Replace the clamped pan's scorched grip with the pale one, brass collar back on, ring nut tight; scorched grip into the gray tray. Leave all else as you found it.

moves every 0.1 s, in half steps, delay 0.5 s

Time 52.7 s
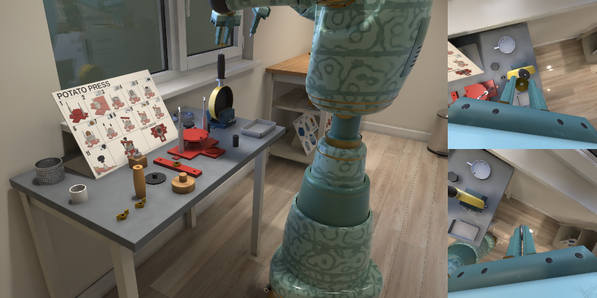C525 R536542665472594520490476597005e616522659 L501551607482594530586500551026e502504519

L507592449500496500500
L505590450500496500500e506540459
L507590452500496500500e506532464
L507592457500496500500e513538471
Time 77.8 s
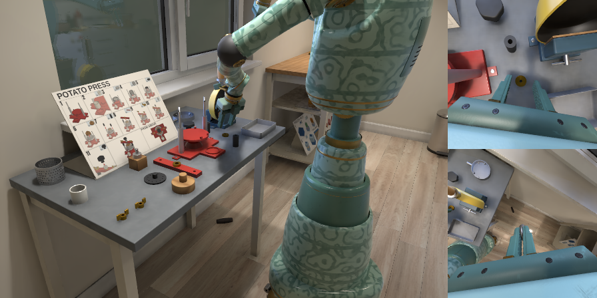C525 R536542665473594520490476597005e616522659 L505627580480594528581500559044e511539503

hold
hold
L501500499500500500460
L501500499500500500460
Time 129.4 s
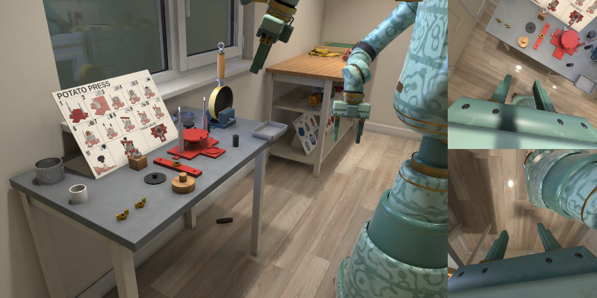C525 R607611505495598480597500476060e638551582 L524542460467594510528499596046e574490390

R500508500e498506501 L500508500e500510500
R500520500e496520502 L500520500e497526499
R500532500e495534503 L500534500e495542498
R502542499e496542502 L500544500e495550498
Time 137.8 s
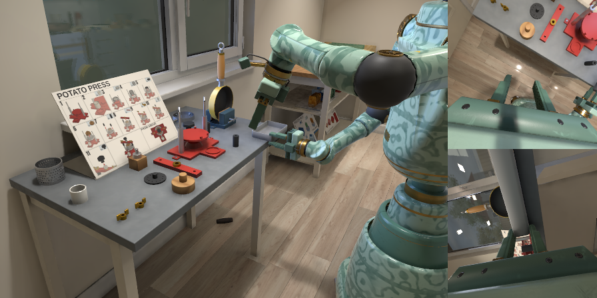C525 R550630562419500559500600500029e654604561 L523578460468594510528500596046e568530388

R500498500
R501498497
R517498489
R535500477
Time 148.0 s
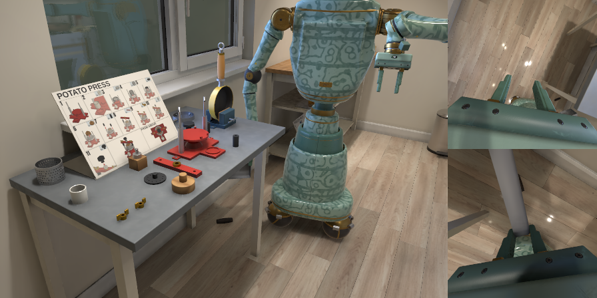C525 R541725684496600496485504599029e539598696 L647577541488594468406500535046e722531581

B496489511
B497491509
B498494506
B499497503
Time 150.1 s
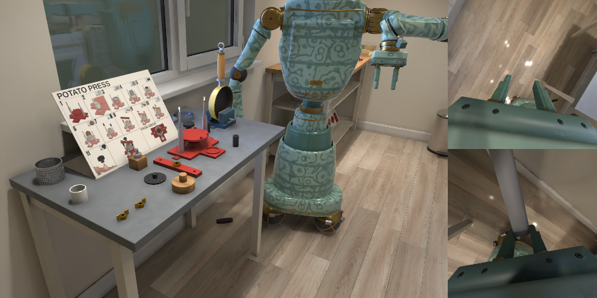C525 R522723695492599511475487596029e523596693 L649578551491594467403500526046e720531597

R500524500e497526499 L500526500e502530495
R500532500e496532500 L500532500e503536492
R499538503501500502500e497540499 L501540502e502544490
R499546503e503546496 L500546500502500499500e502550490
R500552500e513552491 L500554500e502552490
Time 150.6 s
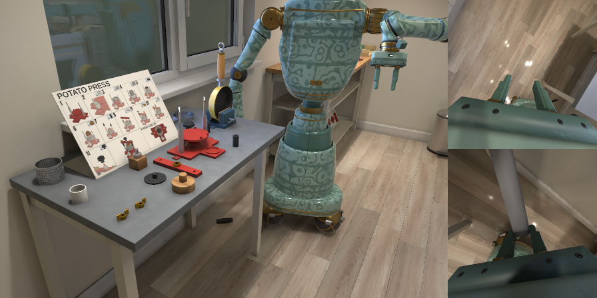C525 R522725696492599511475487596029e523598693 L649580551491594468403500526046e720533596

R500548500500500500500e512548492 L500550500e504550491
R501542502e502542495 L500544500e504546491
R498540501e496540497 L500538500e504544489
R498540501e495542498 L500540500e504546489
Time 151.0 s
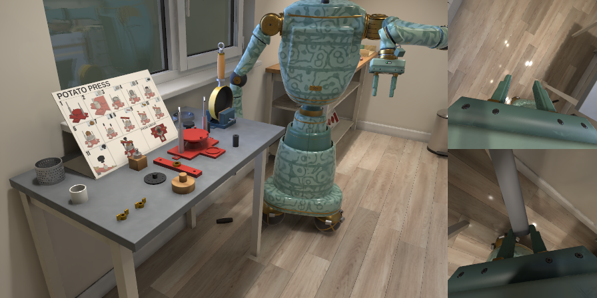C525 R522732696492599512475486596029e523606692 L649587550491594468403500526046e721542594

R498540501e497542499 L500542500e504546489
R501542502e503544496 L501544502e504546489
R501540502e500542496 L500540500e504544489
R500538500e496538497 L500538500e503542487
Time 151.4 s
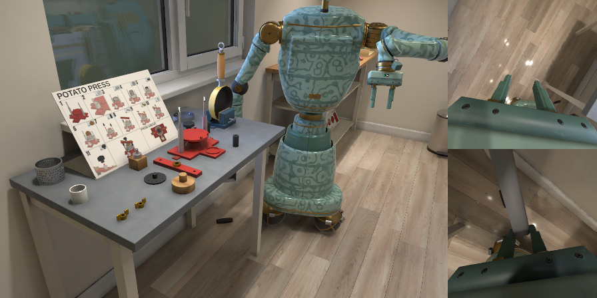C525 R522743696492599512475486596029e524616691 L648599550491594468404500526046e721553592

R498538501e495538498 L500538500e503544487
R498542501e498542496 L501542502e503546487
R500540500e496542497 L500540500e503546487
R500542500e501542497 L500542500e503548487
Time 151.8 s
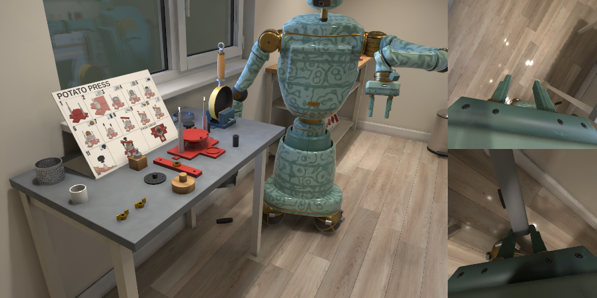C525 R523752697492599512475486596029e524625690 L649608550491594468403500526046e722562590

R498540501e499542498 L500540500e503546487
R500538500e496540497 L501540502e503546487
R500540500e500540496 L500540500e503544487
R500540500e500540496 L500540500e502544486
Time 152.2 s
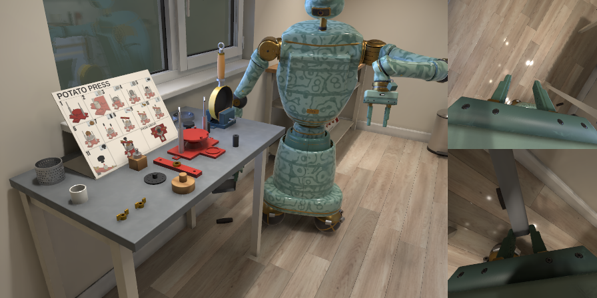C525 R522760697492599512475486596029e524634689 L649616550491594468403500526046e723572587

R500540500e500542496 L501540502e502546486
R497540499e503542496 L501540502e503546487
R499538498e499540498 L500538500e502544486
R500540500e500540496 L500540500e502544486
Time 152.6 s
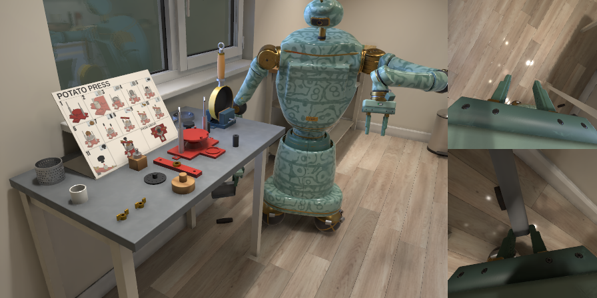C525 R522768697492599512475486596029e523643688 L649625550491594468403500526046e723582585

R500540500e500540496 L501538502e502546486
R499540498e501540497 L501538502e502546486
R500540500e503542496 L501540502e502548486
R499542498e504542494 L498540501e502546486
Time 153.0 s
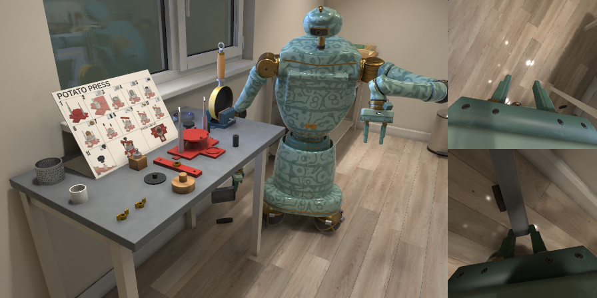C525 R522778697492599512475486596029e523652687 L649635550491594468403500526046e724592582

R498540496e502540495 L498538501e501546484
R501538497e499538498 L501534502e502544486
R501534497e494534501 L501532502e502544486
R499526498e488526504 L501524502e500538487
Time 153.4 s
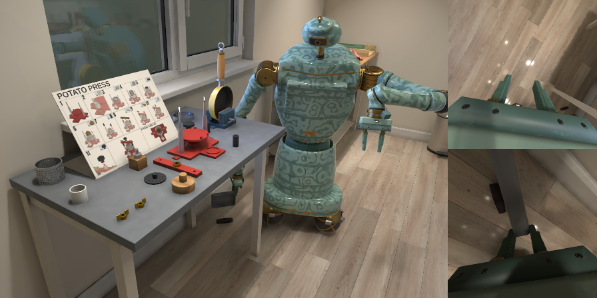C525 R522786697492599512475486596029e524661686 L649642550491594468403500526046e724602579

R496518497e495518503 L501514502e500526491
R498510496498500501500e502510499 L501506502498500501500
Re504504498
hold
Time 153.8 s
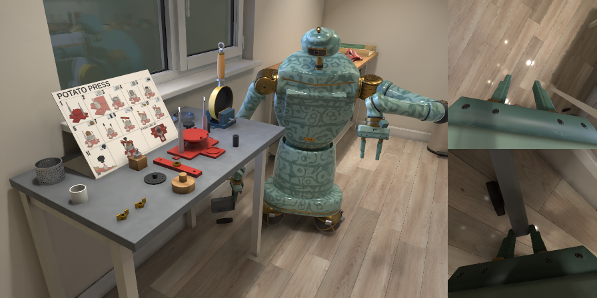C525 R522795696492599512475486596029e524669685 L649651550491594468404500526046e725612575

hold
hold
hold
E493508
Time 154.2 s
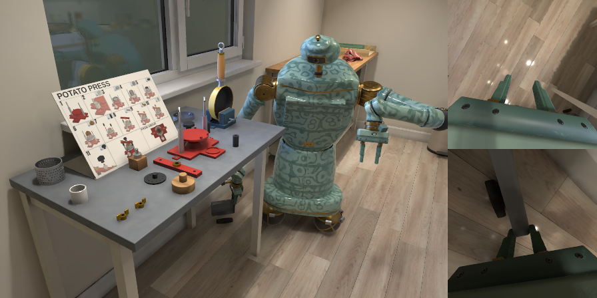C525 R522799695492599511475487596029e523672685 L649653551491594467403499526046e725615574

E475531
E453559
E438578
E440575
E459551
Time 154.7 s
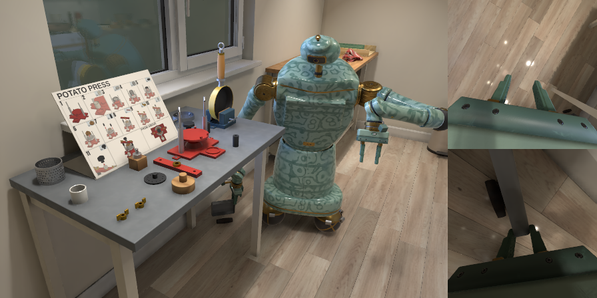C525 R522799696492599511475487596029e523672685 L649653551491594467403499526046e725615574

hold
hold
hold
hold
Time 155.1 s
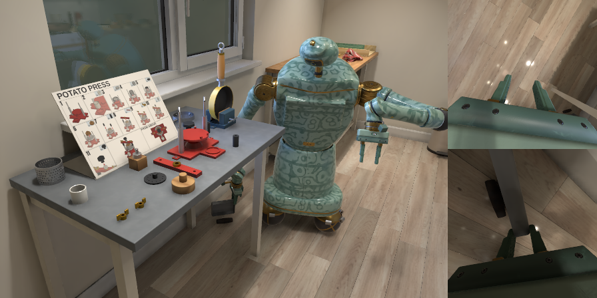C525 R522799696492599511475487596029e523672685 L649653551491594467404499526046e725615574

hold
hold
R502506493
R504514487
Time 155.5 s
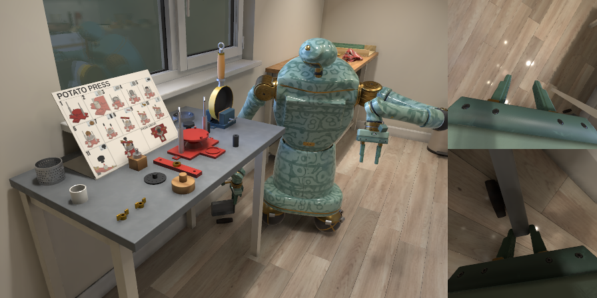C525 R522799696492599511475487596029e523672685 L649653551491594467404499526046e725615574

R506520483
R505520482501502501500
R505516479
R503508477499500501500
R505502479
R507500479
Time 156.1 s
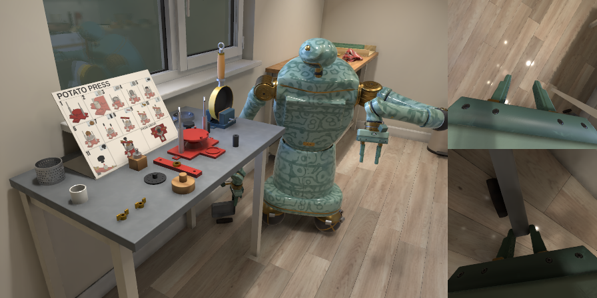C525 R523801693492599511475487596029e526674681 L649653551491594467404499526046e725615574

R507500479499500499500
R506500477
R503500477
R503500477
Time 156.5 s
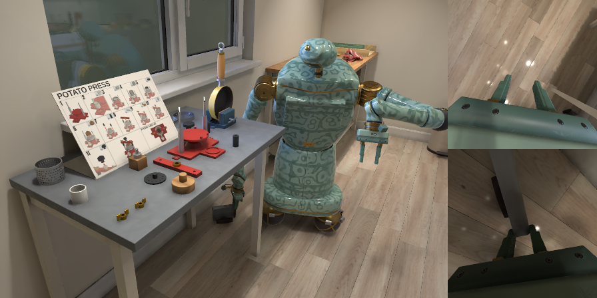C525 R524804689492599511476487596029e529677677 L649653551491594467404499526046e725615574

R505498479497500500500
R505498479
R505500479
R506500477
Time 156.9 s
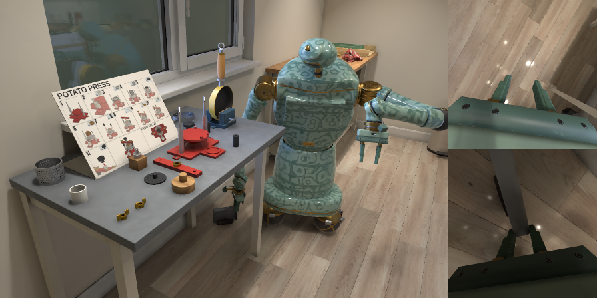C525 R525804683492599510476488596029e528677675 L649653551491594467404499526046e725615574

R506498477
R505498479
R506500477497500500500
R506500477
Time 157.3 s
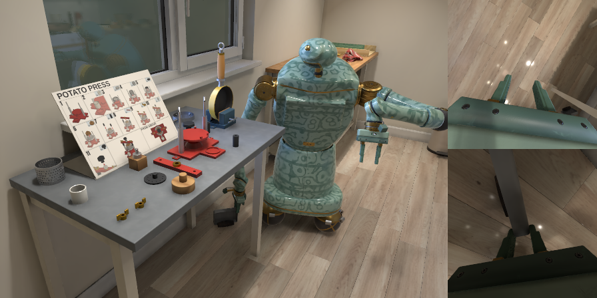C525 R526804679492599509476489596029e527677674 L649653551491594467404499526046e725615574

R506500477
R507500479
R507498479499500499500
R505498479
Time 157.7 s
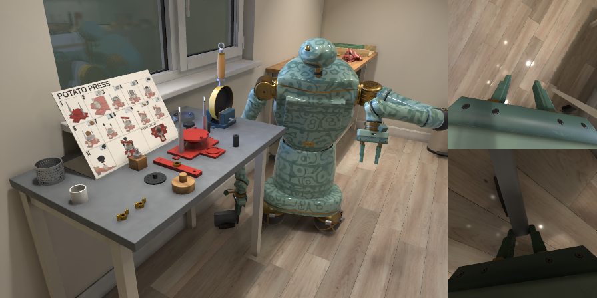C525 R527804674493599508476490597029e526677672 L649653551491594467404499526046e725615574

R502500479
R506500477499500501500
R506498477
R505498479497500500500
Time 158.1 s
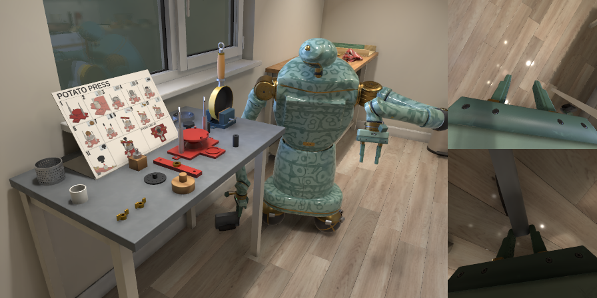C525 R529804670493599508476491597029e525677670 L649653551491594467404499526046e725615574

R505500479
R505500479
R506500480
R505498482
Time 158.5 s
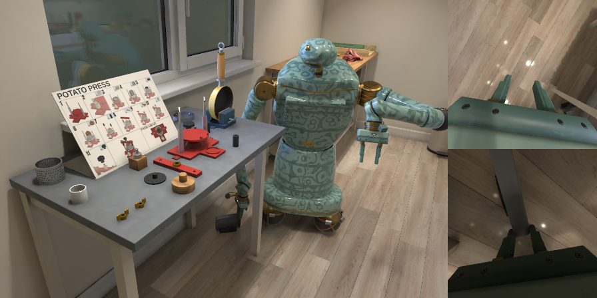C525 R530804664493600507476492597029e525677668 L649653551491594467404499526046e725615574

hold
hold
R500500500
hold
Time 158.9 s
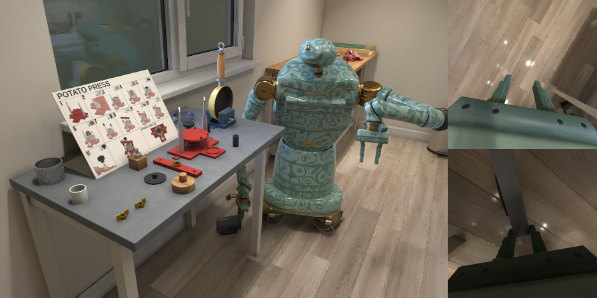C525 R531804661493600506476492597029e526678666 L649653551491594467404499526046e725615574

hold
hold
hold
hold
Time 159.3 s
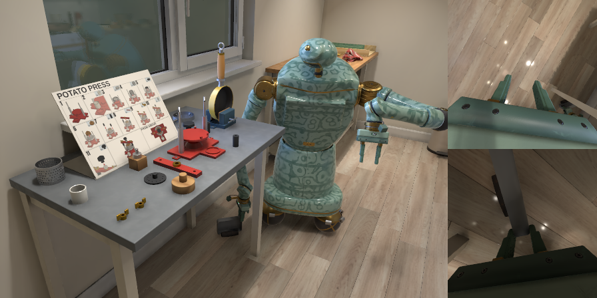C525 R531804659493600506476492597029e525678665 L649653551491594467404499526046e725615574

R500500497499498499500
R499500493497494500500
R500500489499490501500
R502500487500488500500
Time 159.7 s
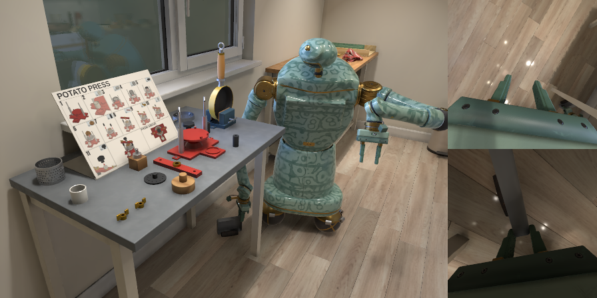C525 R531804659493600506476492597029e526678665 L649653551491594467404499526046e725615574

R502498484499486499500
R503498483497484500500
R505500482499480501500
R506500480500478500500
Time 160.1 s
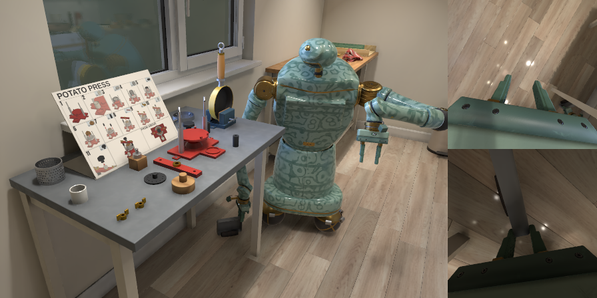C525 R531804658493600505472493596029e526678664 L649653551491594467404499526046e725615574

R505498479499478499500
R506498477499476499500
R509500478499476499500
R510500476497476500500
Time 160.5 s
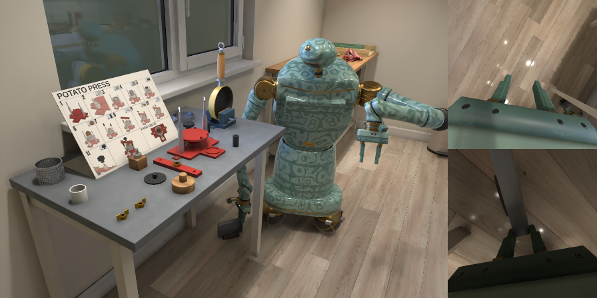C525 R532804654493600503460494591029e526678662 L649653551491594467404499526046e725615574

R509498478499476501500
R510498479500476500500
R512500480499476499500
R510500482499476499500
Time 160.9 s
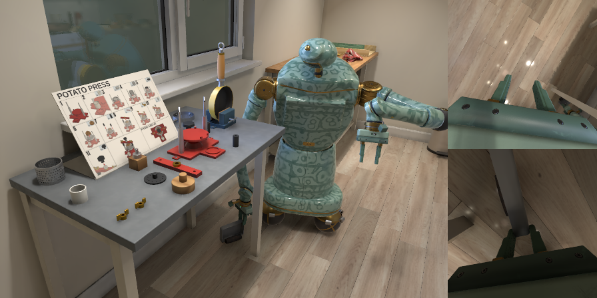C525 R533804650494600501444496583029e526678659 L649653551491594467404499526046e725615574

R512498483499480499500
R512498483499482499500
R510500487500484500500
R509500489499484501500
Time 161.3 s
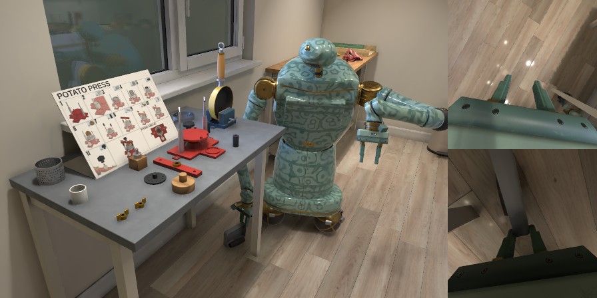C525 R535804645494600499430497571029e527678656 L649653550491594467404499526046e725615574

R509498489499488501500
R509498492499490499500
R511498492
R511500492500498500500
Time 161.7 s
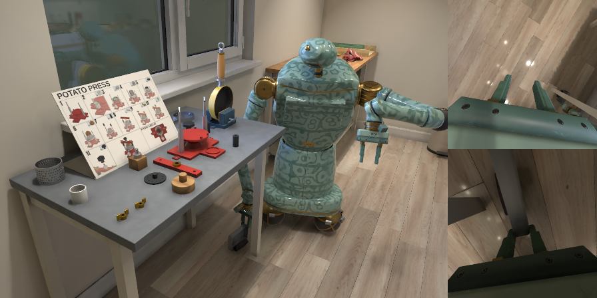C525 R538804642495600498420498561029e527679653 L649653551491594467404499526046e725615574

R509500494
hold
hold
hold
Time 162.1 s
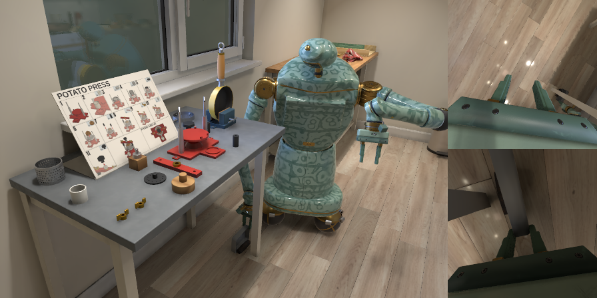C525 R540804640496600497416498554029e528679652 L649653551491594467404499526046e725615574

hold
R500500500
R500504500
R500506500
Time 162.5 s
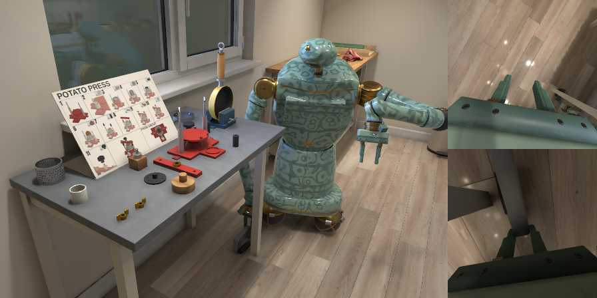C525 R541804639496600497416498554029e529679652 L649653551491594467404499526046e725615574

hold
R501496501
hold
R499498499
hold
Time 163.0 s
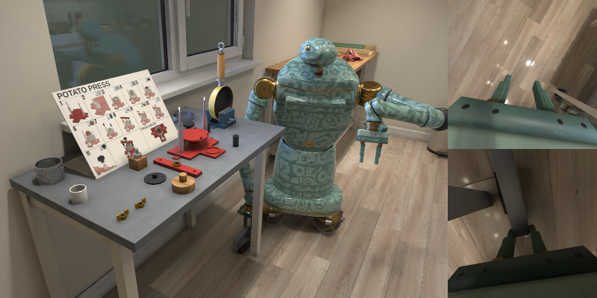C525 R541805639496600497416498554029e530679651 L649653551491594467404499526046e725615574

hold
hold
R500500500
hold
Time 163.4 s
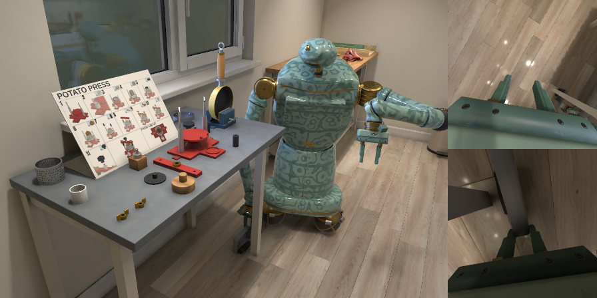C525 R541805639496600497416498554029e530679651 L649653551491594467404499526046e725615574

R500500500
R500500500500498500500
hold
hold
hold
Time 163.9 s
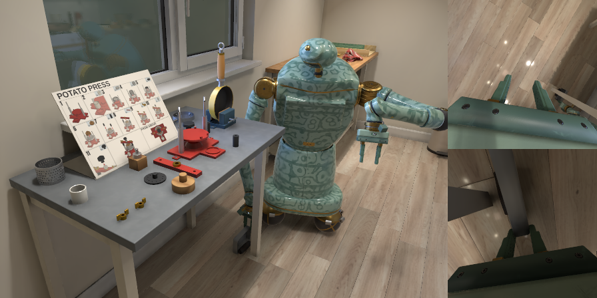C525 R541805639496600497416498554029e530679651 L649653551491594467404499526046e725615574

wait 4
R501500501
R501500501500500500500
R501502501
R500498500
hold
hold
hold
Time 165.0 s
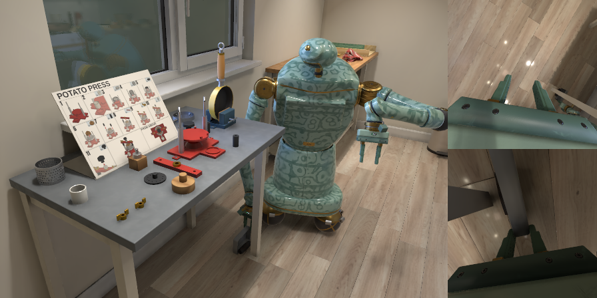C525 R541805639495600496416498554029e530679651 L649653551491594467404499526046e725615574

hold
hold
hold
R504500496499500501500
R509500494
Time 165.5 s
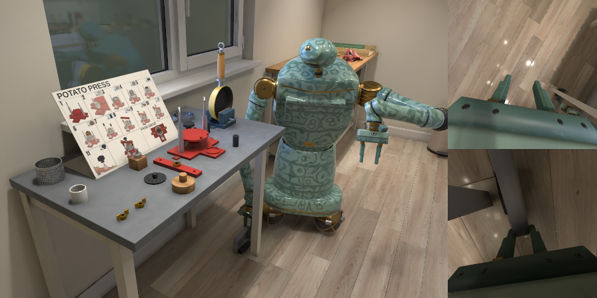C525 R541805639496600497416498554029e530679651 L649653551491594467404499526046e725615574

R510498493
R496498501
hold
hold
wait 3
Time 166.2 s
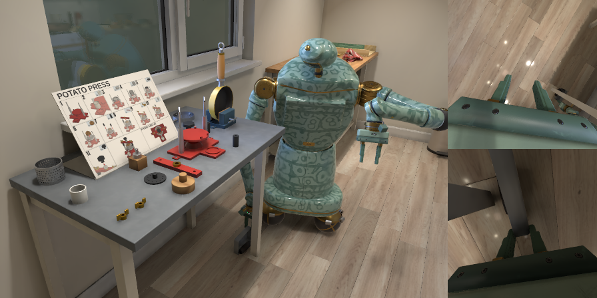C525 R542805638495600496416498554029e531680651 L649653550491594467404499526046e725615574

hold
hold
hold
R504498499
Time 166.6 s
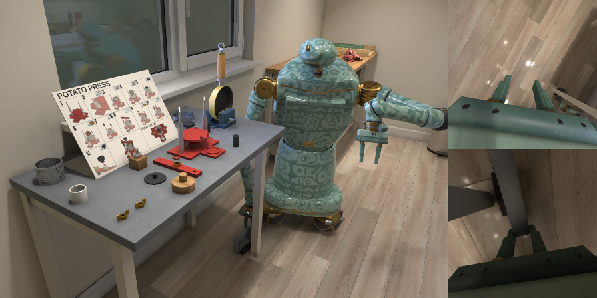C525 R541805639495600496416498554029e530679651 L649653551491594467404499526046e725615574

R507498496
R509498494
R509498494
R510498493
R510498493
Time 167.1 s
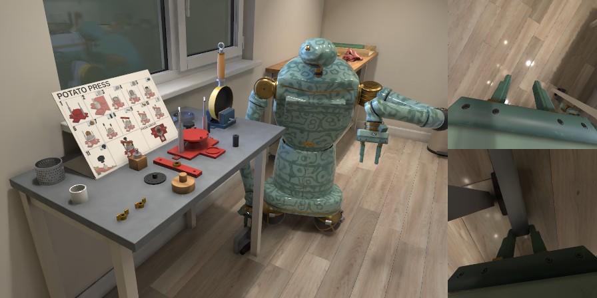C525 R541805639495600496416498554029e530679651 L649653551491594467404499526046e725615574

R509498494
R509498494
R507500493
R507500493
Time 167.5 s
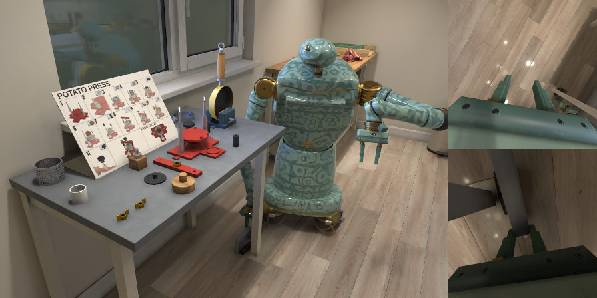C525 R543805638495600496416498554029e531680651 L649653551491594467404499526046e725615574

R507498496
R506498497
R504500496
R504500496
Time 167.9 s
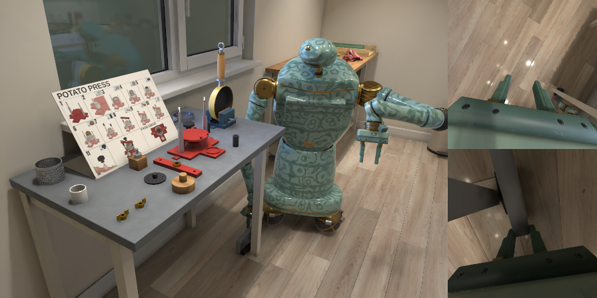C525 R545805636495600496416498554029e532680650 L649653551491594467404499526046e725615574

R504500496
R503500497
hold
hold
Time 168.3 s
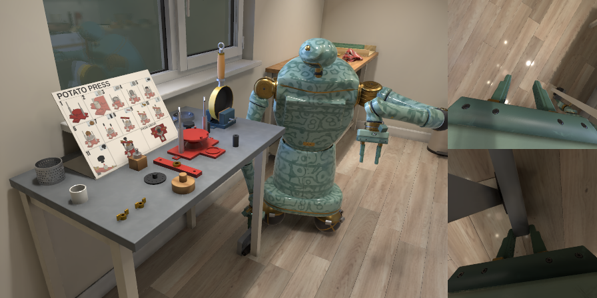C525 R546805635495600496416498554029e533680650 L649653551491594467404499526046e725615574

hold
hold
hold
R500498497
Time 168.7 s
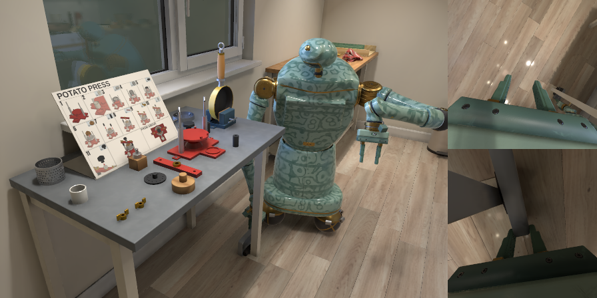C525 R547805635495600496416498554029e534680649 L649653551491594467404499526046e725615574

R501498496
R503498494
R503500494
R502500493
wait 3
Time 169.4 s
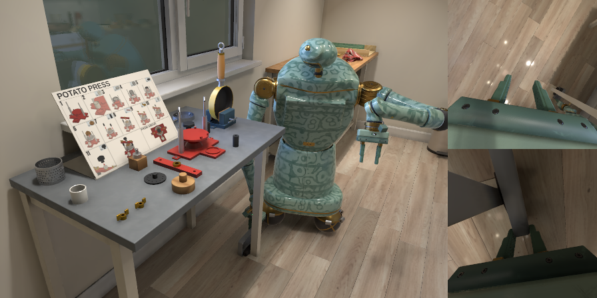C525 R548805634495600496416498554029e534680649 L649653551491594467404499526046e725615574

hold
R501498499
hold
hold
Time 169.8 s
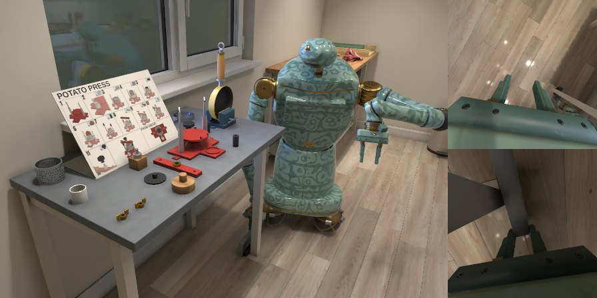C525 R548805633495600496416498554029e535680648 L649653550491594467404499526046e725615574

hold
hold
R504498499
hold
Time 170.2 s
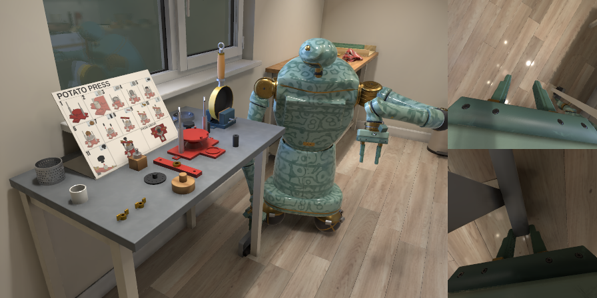C525 R548805633495600496416498554029e535680648 L649653550491594467404499526046e725615574

R506500497
hold
R503498497
R501498499
hold
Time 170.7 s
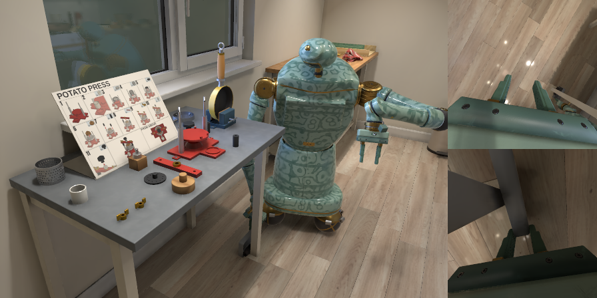C525 R548805633495600496416498554029e535680648 L649653551491594467404499526046e725615574

hold
hold
R501498499
R504498499499500499500
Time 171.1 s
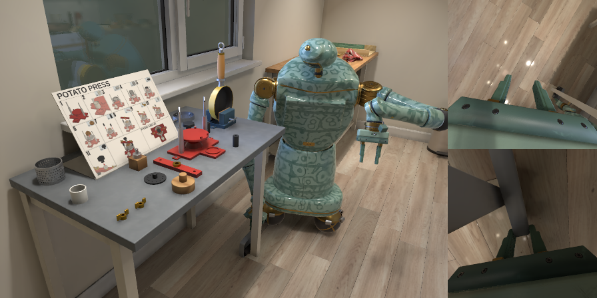C525 R549805632495600496416498554029e535681648 L649653551491594467404499526046e725615574

R501498499497500497500
R497496503496500496500
R494496506493500493500
R491496506492500489500
R487496507490500487500
